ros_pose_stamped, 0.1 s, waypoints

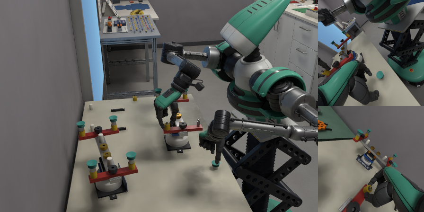R 484 137 169, 1 0 -100, 98 18 1, 11, tips 16 27 124, 16 61 126, 7 45 63, -10 43 56, -22 42 51. L 343 272 87, 0 0 -100, 16 99 0, 29, tips 15 -16 124, 15 -77 125, 7 -43 74, -10 -40 66, -21 -39 59. Base. Camera 788 1195 786, -23 -87 -44, -96 27 -3
right_pose: {position: {x: 0.4843, y: 0.1366, z: 0.1693}, orientation: {x: 0.640, y: 0.768, z: 0.002, w: 0.006}}
right_gripper: {position: 0.0107}
right_thumb: {thumb_x: 0.0157, thumb_y: 0.0271, thumb_z: 0.1243}
right_index: {index_x: 0.0161, index_y: 0.0606, index_z: 0.1260}
right_middle: {middle_x: 0.0067, middle_y: 0.0449, middle_z: 0.0630}
right_ring: {ring_x: -0.0103, ring_y: 0.0431, ring_z: 0.0560}
right_little: {little_x: -0.0223, little_y: 0.0421, little_z: 0.0509}
left_pose: {position: {x: 0.3430, y: 0.2723, z: 0.0870}, orientation: {x: -0.081, y: -0.997, z: 0.002, w: 0.002}}
left_gripper: {position: 0.0291}
left_thumb: {thumb_x: 0.0154, thumb_y: -0.0163, thumb_z: 0.1241}
left_index: {index_x: 0.0151, index_y: -0.0774, index_z: 0.1253}
left_middle: {middle_x: 0.0066, middle_y: -0.0434, middle_z: 0.0744}
left_ring: {ring_x: -0.0100, ring_y: -0.0398, ring_z: 0.0659}
left_little: {little_x: -0.0211, little_y: -0.0393, little_z: 0.0592}
base: {forward: 0.0000, left: 0.0000, turn_left: 0.000}

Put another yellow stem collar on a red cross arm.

right_pose: {position: {x: 0.4842, y: 0.1338, z: 0.1903}, orientation: {x: 0.640, y: 0.768, z: -0.003, w: 0.005}}
right_gripper: {position: 0.0250}
right_thumb: {thumb_x: 0.0157, thumb_y: 0.0171, thumb_z: 0.1243}
right_index: {index_x: 0.0151, index_y: 0.0744, index_z: 0.1250}
right_middle: {middle_x: 0.0067, middle_y: 0.0419, middle_z: 0.0680}
right_ring: {ring_x: -0.0103, ring_y: 0.0401, ring_z: 0.0600}
right_little: {little_x: -0.0223, little_y: 0.0411, little_z: 0.0529}
left_pose: {position: {x: 0.3434, y: 0.2724, z: 0.0869}, orientation: {x: -0.081, y: -0.997, z: 0.001, w: 0.002}}
left_thumb: {thumb_x: 0.0157, thumb_y: -0.0157, thumb_z: 0.1239}
left_index: {index_x: 0.0147, index_y: -0.0769, index_z: 0.1252}
left_middle: {middle_x: 0.0066, middle_y: -0.0434, middle_z: 0.0737}
left_ring: {ring_x: -0.0101, ring_y: -0.0407, ring_z: 0.0652}
left_little: {little_x: -0.0209, little_y: -0.0396, little_z: 0.0587}
base: {forward: -0.0004, left: -0.0005, turn_left: 0.000}
